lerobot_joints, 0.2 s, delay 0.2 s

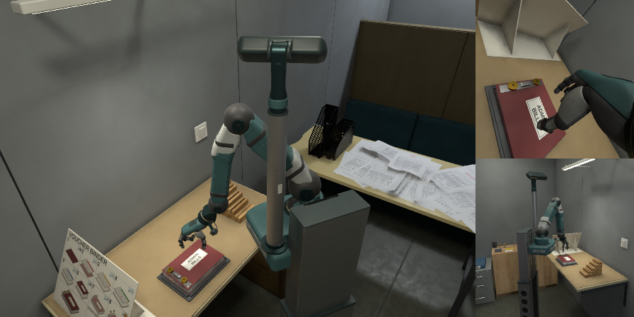R joints -67 34 138 -29 3, 213 396 150, -3 2 -100, 44 90 0, 47, tips 15 5 124, 15 89 125, 6 43 74. Torso joints 879. Base. Camera -771 536 1188, 79 -28 -54, -36 -93 -4
{"j1.pos": -66.7, "j2.pos": 33.9, "j3.pos": 137.7, "j4.pos": -28.8, "j5.pos": 3.1, "grip.pos": 49, "thumb_x.pos": 15.2, "thumb_y.pos": 4.5, "thumb_z.pos": 124.3, "index_x.pos": 15.4, "index_y.pos": 89.1, "index_z.pos": 125.3, "middle_x.pos": 6.4, "middle_y.pos": 43.4, "middle_z.pos": 73.8, "t1.pos": 878.9, "forward.pos": 0.0, "left.pos": 0.0, "turn_left.pos": 0.0}

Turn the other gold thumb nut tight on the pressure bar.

{"j1.pos": -57.2, "j2.pos": 25.5, "j3.pos": 142.0, "j4.pos": -24.7, "j5.pos": 0.4, "grip.pos": 49, "thumb_x.pos": 15.1, "thumb_y.pos": 4.1, "thumb_z.pos": 124.3, "index_x.pos": 15.5, "index_y.pos": 89.4, "index_z.pos": 125.2, "middle_x.pos": 6.4, "middle_y.pos": 43.2, "middle_z.pos": 73.7, "t1.pos": 878.8, "forward.pos": 0.0, "left.pos": 0.0, "turn_left.pos": 0.0}
